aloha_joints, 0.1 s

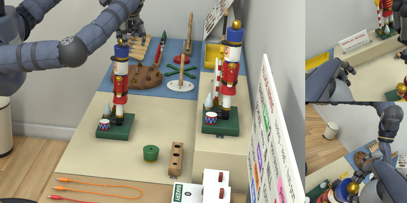R joints 103 16 -71 71 122 -89 -44, 502 28 363, 0 0 -100, -30 95 0, 30, tips 15 24 124, 24 68 126, 6 70 125, -10 40 66, -21 39 59. L joints 132 54 -114 115 89 -62 70, 526 175 311, 1 -24 -97, -100 -4 0, 47, tips 15 -4 124, 15 -89 125, 6 -43 74, -10 -40 66, -22 -39 60. Torso joints 649. Base. Camera 668 -1728 953, -2 90 -42, 100 5 5
[2.305, 0.935, -1.982, 2.001, 1.549, -1.082, 1.219, 0.49, 0.015, -0.004, 0.124, 0.015, -0.089, 0.125, 0.006, -0.043, 0.074, -0.010, -0.040, 0.066, -0.022, -0.039, 0.060, 1.795, 0.276, -1.247, 1.239, 2.137, -1.546, -0.763, 0.31, 0.015, 0.024, 0.124, 0.024, 0.068, 0.126, 0.006, 0.070, 0.125, -0.010, 0.040, 0.066, -0.021, 0.039, 0.059, 0.649, 0.000, 0.000, 0.000]

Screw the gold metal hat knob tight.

[2.305, 0.934, -1.982, 2.001, 1.550, -1.082, 1.220, 0.49, 0.014, -0.004, 0.124, 0.015, -0.090, 0.126, 0.006, -0.043, 0.074, -0.010, -0.040, 0.066, -0.022, -0.039, 0.060, 1.786, 0.249, -1.232, 1.194, 2.154, -1.601, -0.847, 0.23, 0.015, 0.028, 0.124, 0.024, 0.062, 0.126, 0.006, 0.065, 0.125, -0.010, 0.040, 0.066, -0.021, 0.039, 0.060, 0.649, 0.000, 0.000, 0.000]
